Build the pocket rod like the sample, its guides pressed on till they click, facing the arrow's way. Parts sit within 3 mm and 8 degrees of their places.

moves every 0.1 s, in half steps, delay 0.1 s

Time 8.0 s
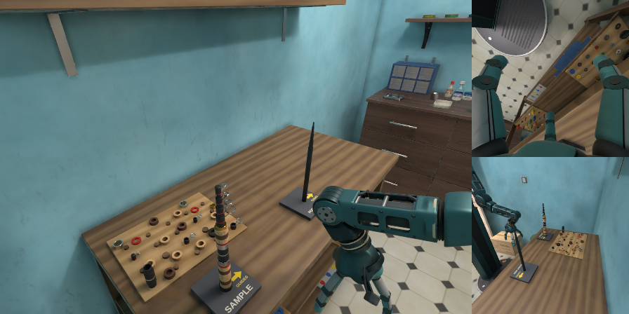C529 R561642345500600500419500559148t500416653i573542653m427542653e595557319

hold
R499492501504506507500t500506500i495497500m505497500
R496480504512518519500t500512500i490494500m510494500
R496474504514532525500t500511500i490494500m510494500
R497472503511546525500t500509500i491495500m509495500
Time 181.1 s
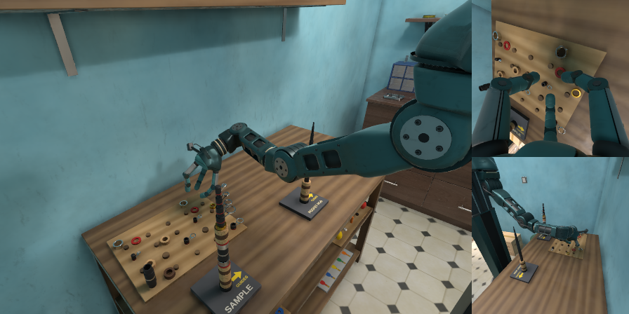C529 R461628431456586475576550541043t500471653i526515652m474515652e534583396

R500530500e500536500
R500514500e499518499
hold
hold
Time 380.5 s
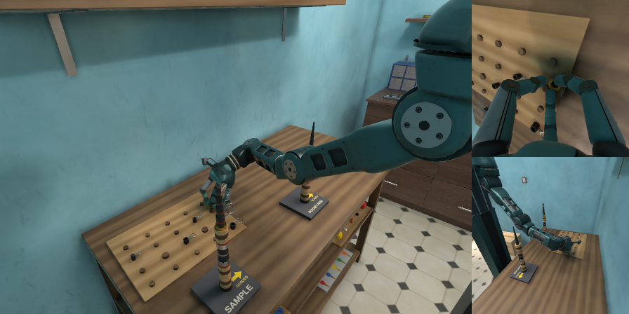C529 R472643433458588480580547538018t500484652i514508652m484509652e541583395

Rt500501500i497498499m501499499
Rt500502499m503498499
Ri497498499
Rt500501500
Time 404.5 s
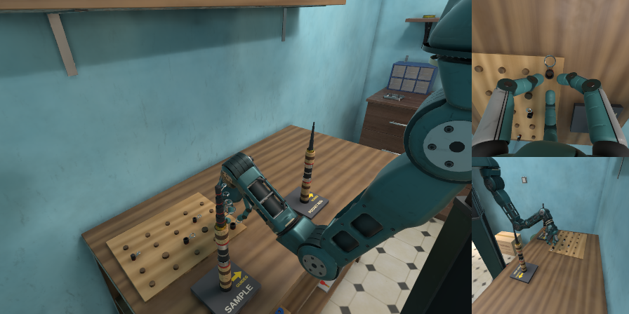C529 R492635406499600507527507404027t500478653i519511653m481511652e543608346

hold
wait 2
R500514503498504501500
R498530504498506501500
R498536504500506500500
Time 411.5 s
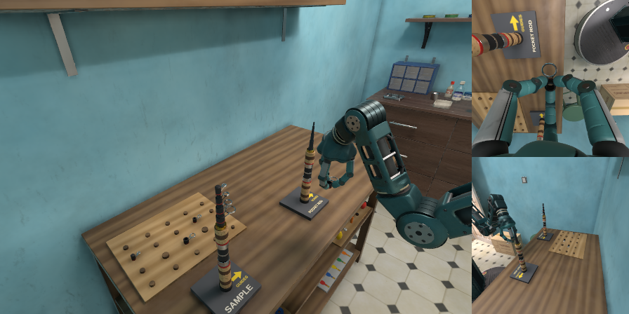C529 R567605405498600504522504403014t500485652i513507652m486508652e602599357

Ri483493491 B465500500
R497502500500500500500i483493491 B475500500
Ri483493491 B486500500
Ri483493491
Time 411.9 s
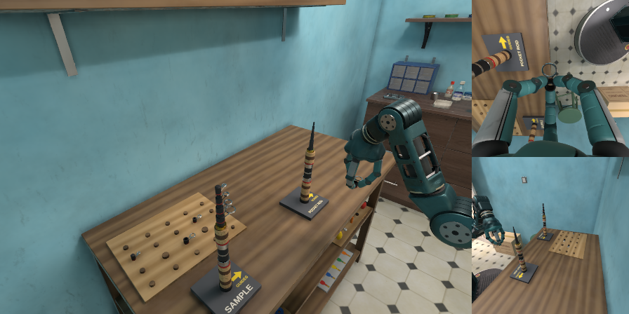C529 R583605405497600504522504403014t500485652i513507652m486508652e618599357

Ri483493491
Ri483493491
Ri483493491
Ri483493491
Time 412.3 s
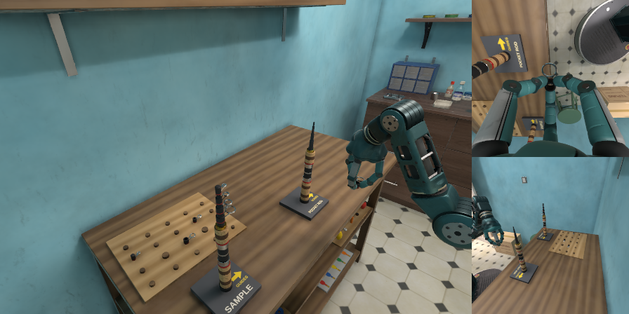C529 R583605405498600504522504403014t500485652i513507652m486508652e619599357

Ri483493491
Ri483493491
Ri483493491
Ri483493491
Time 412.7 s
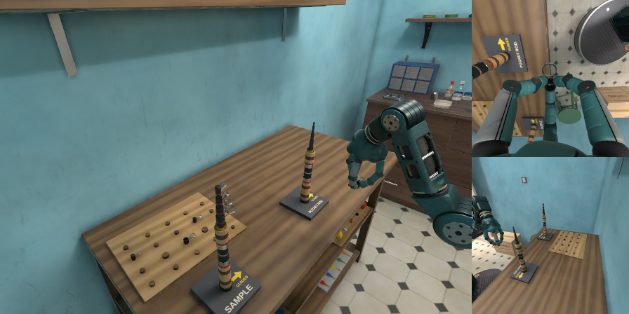C529 R584605405498600504522504403014t500485652i513507652m486508652e619599357

Ri483493491
R498494501501500502500i483493491
R493480504505500506500i483493491
R484464506508498509500t499511495i483494491
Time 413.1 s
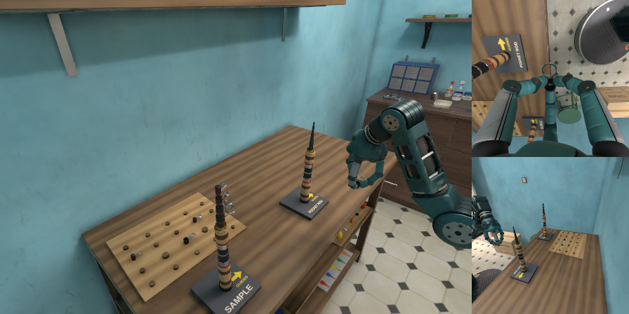C529 R583604405497600504522505403014t500485652i513507652m486508652e619598357

R475450505512496511500i483494491
R468440505514496514500i483494491
R461430509515496516500i483494491
R457422514514494517500i483494491
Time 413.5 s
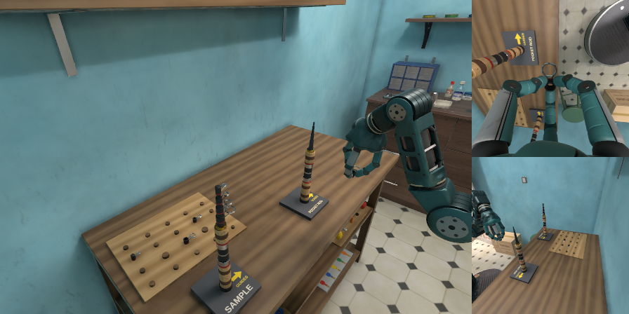C529 R578595407488599512523514404014t500485652i513507652m486508652e615596359

R454418517513494515500t499511495i483494491
R454418522510496512500t499511495i483494491
R454420532506498508500t499511495i483494491
R459426541501502502500t499511495i483494491
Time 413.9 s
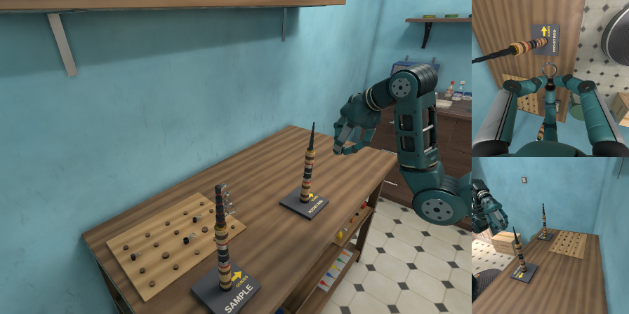C529 R568577411477595520525526407014t500485652i513507652m486508652e607586364

R465438549496504495500t499511495i483494491
R473452556491504489500t499511495i483494491
R482470556486506483500t499511495i483494491
R488482549482506481500t499511495i483494491
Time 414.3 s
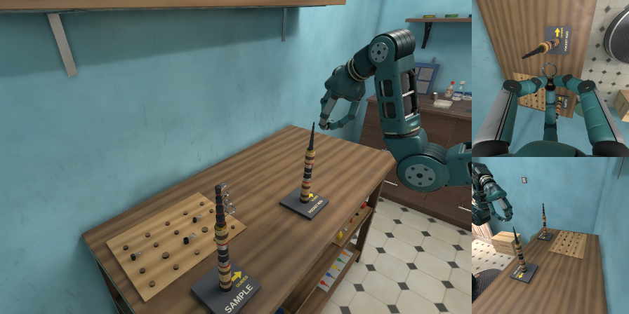C529 R560563421481597518524522405014t500485652i513507652m486508652e599570373

R492490538481504480500i483494491
R495494525482502481500i483494491
R497498513491502489500i483494491
Ri483494491
